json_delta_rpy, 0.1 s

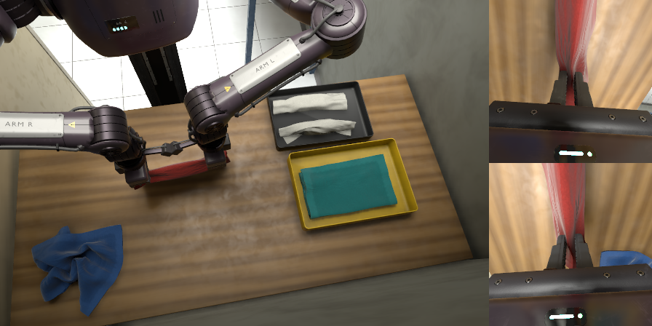R 374 -110 152, 0 0 -100, 100 -7 0, 13. L 387 78 152, 0 0 -100, -100 7 0, 10. Base. Camera 701 30 1012, -30 14 -94, 32 95 3

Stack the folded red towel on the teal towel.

{"right": {"position": {"x": -0.4, "y": 0.0, "z": 1.5}, "grip": 0.08}, "left": {"position": {"x": -0.3, "y": 0.4, "z": 1.9}, "grip": 0.07}}
